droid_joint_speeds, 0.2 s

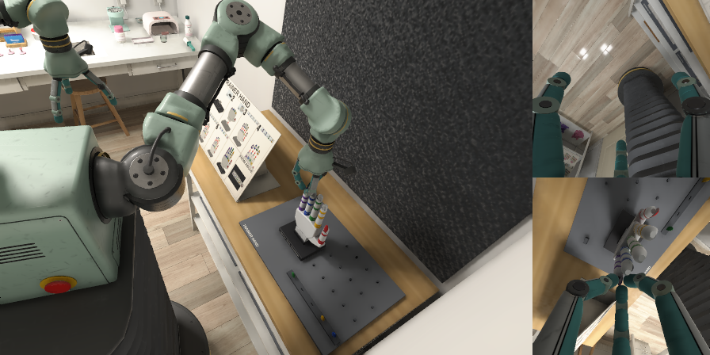R joints 119 26 96 118 54 74 -86, 153 -593 232, 0 1 -100, -29 96 1, 8, tips 0 -13 147, 10 6 146, -9 6 147. L joints 111 10 -96 87 -104 107 -48, 482 -14 337, 0 0 -100, 0 -100 0, 142, tips 0 82 147, 71 -41 147, -71 -41 147. Torso joints 400. Base. Camera -326 -276 820, 65 -26 -71, -27 -96 11

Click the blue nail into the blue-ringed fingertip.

[0.14, -0.07, -0.30, 0.01, -0.29, 0.21, 0.27, 0.83, 0.000, -0.015, 0.000, 0.014, 0.008, 0.000, -0.019, 0.010, 0.000, 0.00, 0.00, 0.00, 0.01, 0.00, 0.00, 0.00, 0.00, 0.000, 0.000, 0.000, 0.000, 0.000, 0.000, 0.000, 0.000, 0.000, 0.000, 0.000, 0.000, 0.00]
